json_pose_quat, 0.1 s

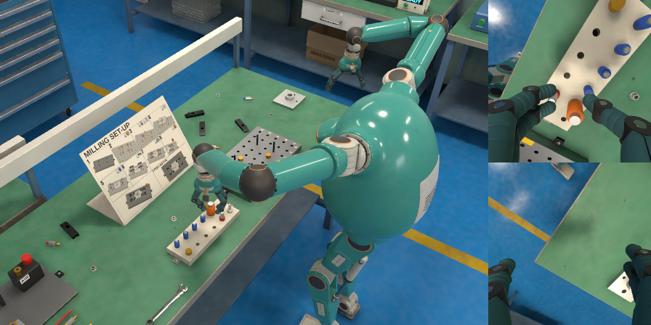R 284 -398 191, 1 1 -100, 78 63 1, 126, tips 0 -75 146, 12 74 147, -12 74 147. L 361 432 115, -4 -3 -100, 86 51 -5, 31, tips 0 24 146, 12 -24 146, -12 -24 147. Base. Camera -370 1297 1311, 43 -62 -66, -82 -58 1
{"right": {"position": [0.284, -0.398, 0.191], "rotation": [0.003, 0.433, 0.901, 0.006], "gripper": 0.126, "thumb": [0.000, -0.075, 0.146], "index": [0.012, 0.074, 0.147], "middle": [-0.012, 0.074, 0.147]}, "left": {"position": [0.361, 0.432, 0.115], "rotation": [0.011, -0.495, -0.869, 0.023], "gripper": 0.031, "thumb": [0.000, 0.024, 0.146], "index": [0.012, -0.024, 0.146], "middle": [-0.012, -0.024, 0.147]}, "base": [0.000, 0.000, 0.000]}

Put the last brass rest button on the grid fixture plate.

{"left": {"position": [0.356, 0.485, 0.115], "rotation": [0.011, -0.495, -0.869, 0.021], "thumb": [0.000, 0.025, 0.146], "middle": [-0.012, -0.023, 0.146]}}
